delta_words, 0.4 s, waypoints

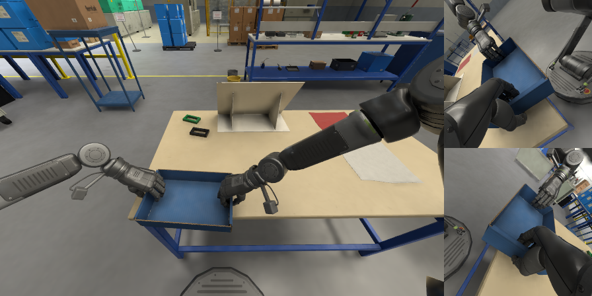R 33 505 240, 0 100 0, -100 0 7, 3, tips 16 39 122, 25 56 124, 5 57 123, -12 58 121, -28 59 109. L -257 501 259, 0 100 0, -100 0 8, 30, tips 15 -25 124, 21 -69 125, 4 -70 126, -12 -70 122, -28 -73 109. Base. Head 0 39. Camera 531, 0 70 72, 100 0 0

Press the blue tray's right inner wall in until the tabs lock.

R down 2 tipaway 0 close 3t504534482i496483492m500492497r500497499l500500500 L right 1 cw 1 close 8t500496500i500505500m500506500r500505500l500505500 B500500500
